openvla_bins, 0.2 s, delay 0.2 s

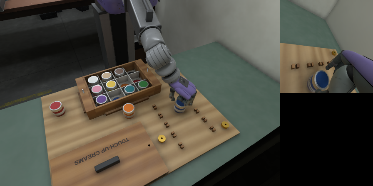R 171 31 651, 1 66 75, 95 23 -22, 32, tips 15 12 122, 15 83 123, 7 36 87, -9 32 79, -18 32 70. Base. Camera 1384, 0 -66 -75

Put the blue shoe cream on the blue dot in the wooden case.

128 129 128 128 128 128 67 128 131 127 128 125 128 128 128 126 128 127 126 128 128 127 128 128 128
